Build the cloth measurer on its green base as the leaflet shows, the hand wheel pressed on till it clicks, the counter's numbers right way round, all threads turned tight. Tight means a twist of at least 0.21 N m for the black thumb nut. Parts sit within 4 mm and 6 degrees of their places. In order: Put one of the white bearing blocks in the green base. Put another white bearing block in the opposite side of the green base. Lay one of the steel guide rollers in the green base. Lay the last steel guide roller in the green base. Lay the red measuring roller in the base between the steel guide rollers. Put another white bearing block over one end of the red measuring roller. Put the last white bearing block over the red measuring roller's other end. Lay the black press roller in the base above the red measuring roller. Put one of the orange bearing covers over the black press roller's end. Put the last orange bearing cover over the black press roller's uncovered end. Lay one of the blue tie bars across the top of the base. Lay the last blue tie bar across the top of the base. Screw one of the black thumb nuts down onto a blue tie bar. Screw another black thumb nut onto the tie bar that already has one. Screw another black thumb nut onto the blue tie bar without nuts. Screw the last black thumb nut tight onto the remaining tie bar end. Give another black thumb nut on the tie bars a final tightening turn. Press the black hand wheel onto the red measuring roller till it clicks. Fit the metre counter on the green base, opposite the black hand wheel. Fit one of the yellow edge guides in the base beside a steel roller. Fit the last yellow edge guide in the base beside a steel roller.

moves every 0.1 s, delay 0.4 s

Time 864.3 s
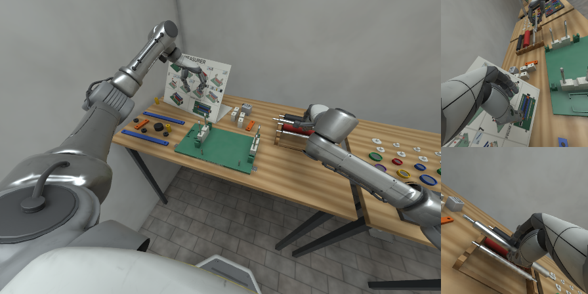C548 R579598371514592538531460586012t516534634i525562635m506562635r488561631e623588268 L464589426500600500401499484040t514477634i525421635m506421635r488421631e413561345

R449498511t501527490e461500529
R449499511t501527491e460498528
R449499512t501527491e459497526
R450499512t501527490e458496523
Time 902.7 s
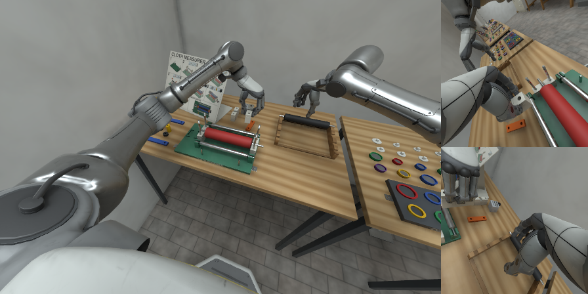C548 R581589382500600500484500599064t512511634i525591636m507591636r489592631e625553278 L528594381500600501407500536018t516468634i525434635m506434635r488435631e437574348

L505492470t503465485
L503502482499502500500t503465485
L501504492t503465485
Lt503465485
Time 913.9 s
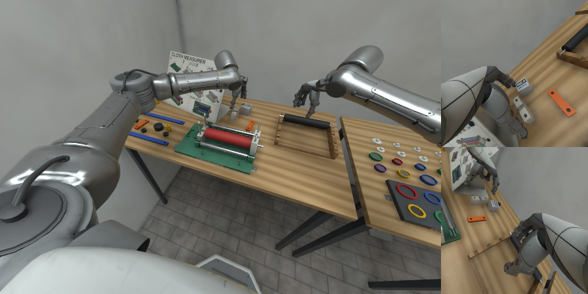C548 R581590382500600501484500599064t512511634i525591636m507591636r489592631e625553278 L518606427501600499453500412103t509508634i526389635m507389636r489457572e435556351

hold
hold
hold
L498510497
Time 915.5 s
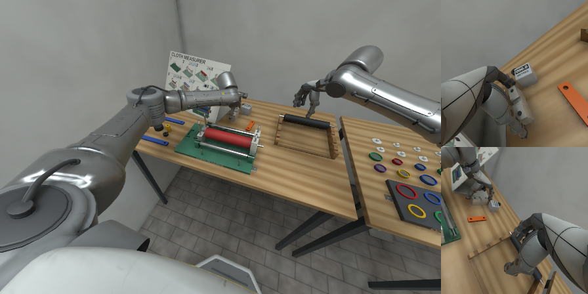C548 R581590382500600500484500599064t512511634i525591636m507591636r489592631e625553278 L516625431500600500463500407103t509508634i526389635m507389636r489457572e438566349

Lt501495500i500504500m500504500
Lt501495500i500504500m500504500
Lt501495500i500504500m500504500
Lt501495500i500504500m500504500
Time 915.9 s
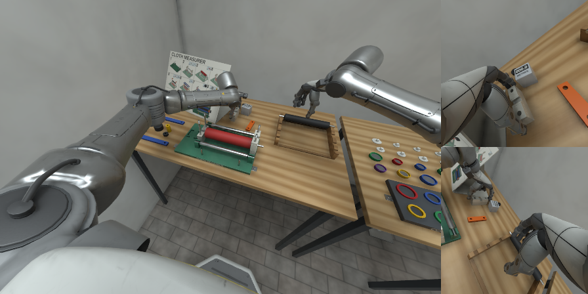C548 R581590382500600500484500599064t512511634i525591636m507591636r489592631e625553278 L516625431500600500463500407093t510503634i526395636m507393636r489457572e438566349

Lt500499500i500504500m500504500
Li500499500m500505500
hold
Lt500493500i500503500m500502499
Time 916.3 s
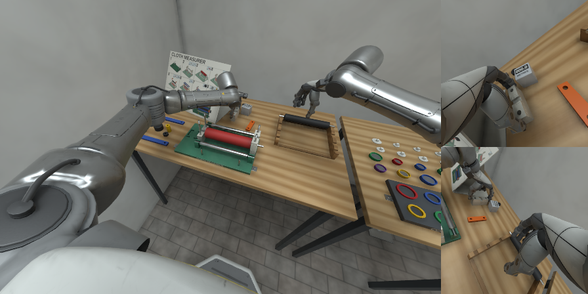C548 R581590382500600500484500599064t512511634i525591636m507591636r489592631e625553278 L516625431500600500463500407082t511497634i526400636m507399636r489457572e438566349

Lt501477500i499511500m500509499r500500497
Lt502464497i499518500m500516498
Lt503460495i499519500m500519498r500500497
Lt503460494i499521499m499521497r500500497
Lt503460494r500500497
Lt502461494r500500497
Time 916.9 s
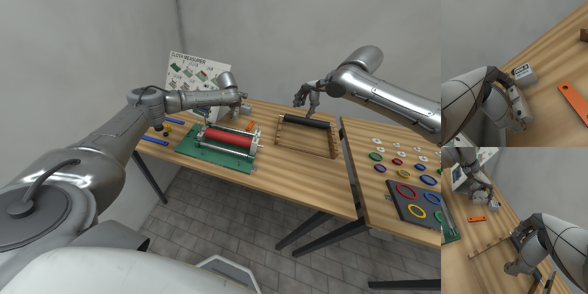C548 R581590382500600500484500599064t512511634i525591636m507591636r489592631e625553278 L516625431500600500463500407079t511496634i526401635m507400635r489457570e438566349

Lt502460494i498521500r500499497
L499496498t502460494r500499497
L499483497t502460494r500499497
L498467496t502460494r500499497
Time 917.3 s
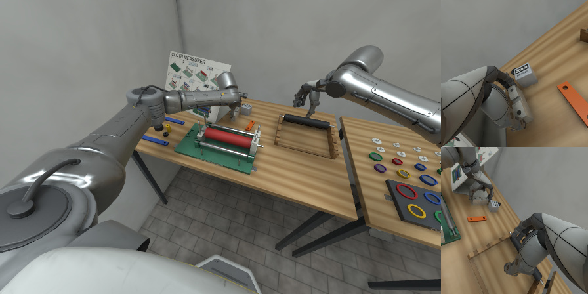C548 R581590382500600500484500599064t512511634i525591636m507591636r489592631e625553278 L516625431500600500463500407078t511495634i526401635m507401635r489457566e438566349

L495455490t502460494
L493449485t502460494r500499499
L491448482500499500500t502460494r500498499e487472502
L490449480t502460494
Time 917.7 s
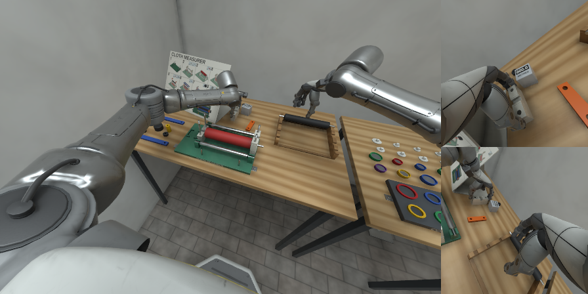C548 R581590382500600500484500599064t512511634i525591636m507591636r489592631e625553278 L516621430500600500463500407078t511495634i526401635m507401635r489455562e436562350

L487454474t502460494
L484461467t502460494
L480472459t502460494
L477483454499499500500t502460494m500520498e468488490
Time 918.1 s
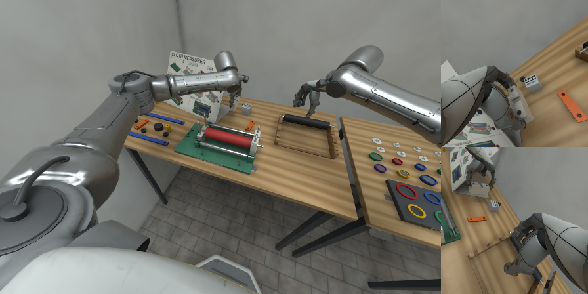C548 R581589382500600500484500599064t512511634i525591636m507591636r489592631e625553278 L513599424500600501464501407078t511495634i526401635m507401635r489453560e427551350

L475492453t502460494e467491488
L473497453t502460494e467494486
L467499457t502460494e463493482
L461499464t502460494
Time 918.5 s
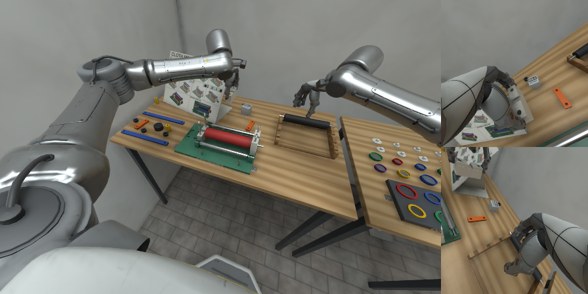C548 R581589382500600500484500599064t512511634i525591636m507591636r489592631e625553278 L506585409501600501465501406078t511495634i526401635m507401635r489453560e412544346

L455499475t502460494
L454501485498499501500t502460494
L465506492t502460494
L480510496t502460494
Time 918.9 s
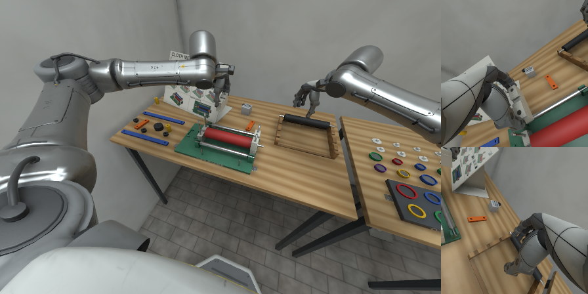C548 R581590382500600500484500599064t512511634i525591636m507591636r489592631e625553278 L493584390501600502465502406078t511495634i526401635m507401635r489453560e395541337

L493507498t502460494
L499502498t502460494
Lt502460494
Lt502460494
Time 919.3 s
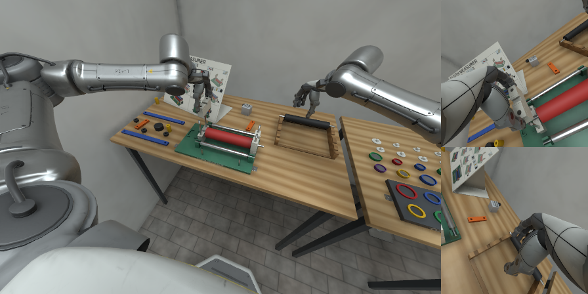C548 R581589382500600501484500599064t512511634i525591636m507591636r489592631e625553278 L476586385501600500466500406078t511495634i526401635m507401635r489453560e383539328

R500498498 Lt501460494
Lt501461494
Lt501461494
L502498499t501460494
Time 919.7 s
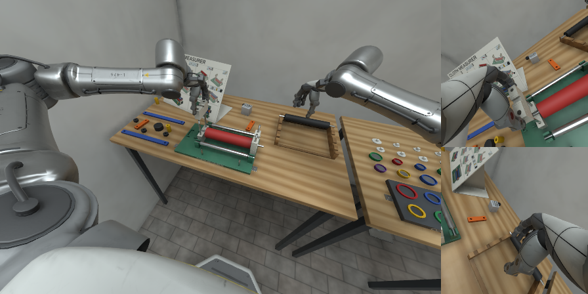C548 R581590382500600500484500599064t512511634i525591636m507591636r489592631e625553278 L475587385500600500466500406078t511495634i526401635m507401635r489453560e382539328

Lt501460494
Lt501461494
L500499498t501461494
Lt501461494
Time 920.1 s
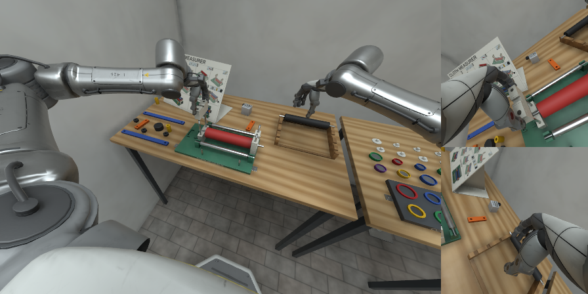C548 R581589382500600500484500599064t512511634i525591636m507591636r489592631e625553278 L475587385500600500466500406078t511495634i526401635m507401635r489453560e382539328

L500500498500500499500t501461494
L499502498t501461494
L499503498500500499500t501461494
L499504498500500499500t501461494
L499505499t501461494
L500505499t501461494
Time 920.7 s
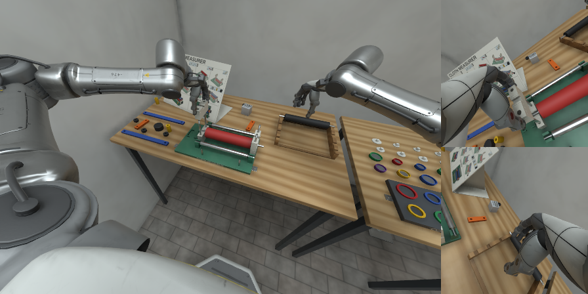C548 R581589382500600500484500599064t512511634i525591636m507591636r489592631e625553278 L475587385501600499466500406078t511495634i526401635m507401635r489453560e382539328

L501504499t501461494
L501504498t501461494
L500504498t501461494
L500504498t501461494
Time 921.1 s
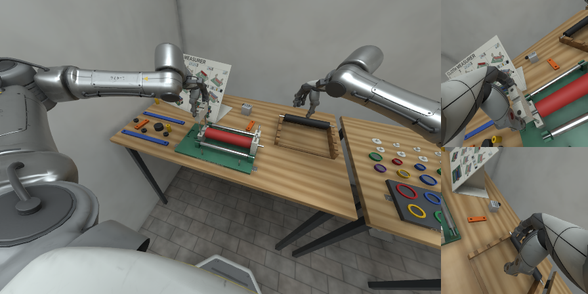C548 R581589382500600500484500599064t512511634i525591636m507591636r489592631e625553278 L475590385502600499466500406078t511495634i526401635m507401635r489453560e381541327

L500504499t501461494
L501504499t501461494
L501504499t501461494
L500504498t501461494
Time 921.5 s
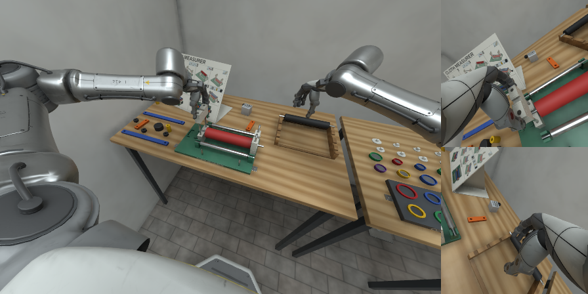C548 R581589382500600500484500599064t512511634i525591636m507591636r489592631e625553278 L474592384502600499466500406078t511495634i526401635m507401635r489453560e381542327

L500503498t501461494
Lt501461494
Lt501461494
Lt501461494
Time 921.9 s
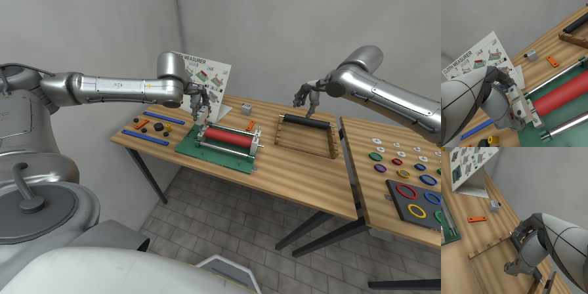C548 R581589382500600500484500599064t512511634i525591636m507591636r489592631e625553278 L475595385502600499466500406078t511495634i526401635m507401635r489453560e381543327

Lt501461494
L500504499t501461494
L500513499t501461494
L501522499t501461494
L501526499t501461494
